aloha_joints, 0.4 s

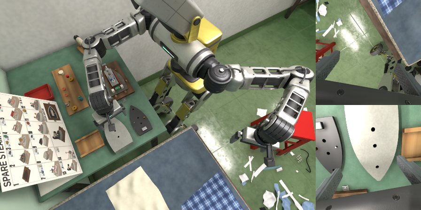R joints 87 5 -82 77 -94 97 -19, 459 33 89, -1 -1 -100, 100 -1 -1, 110. L joints 90 145 -72 133 -78 103 -155, 90 479 147, 0 0 -100, 57 -82 0, 110. Torso joints 376. Base. Camera 463 395 863, -25 -35 -90, -79 61 -1
[1.574, 2.523, -1.256, 2.320, -1.353, 1.804, -2.710, 1.00, 1.519, 0.091, -1.437, 1.336, -1.645, 1.695, -0.327, 1.00, 0.376, 0.000, 0.000, 0.000]

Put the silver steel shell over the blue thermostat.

[1.574, 2.523, -1.257, 2.319, -1.352, 1.804, -2.710, 1.00, 1.526, -0.113, -1.455, 1.028, -1.672, 1.655, -0.341, 1.00, 0.376, 0.000, 0.000, 0.000]
